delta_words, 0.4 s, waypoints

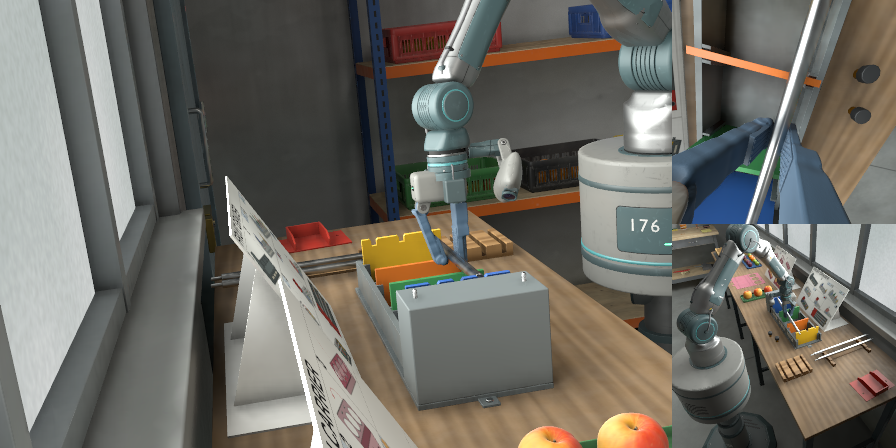R 152 400 1271, 0 100 -9, 100 1 9, 14. Base. Camera 1343, -3 24 97, 99 11 0

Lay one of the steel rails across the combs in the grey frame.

R up 2 open 10 B500500500
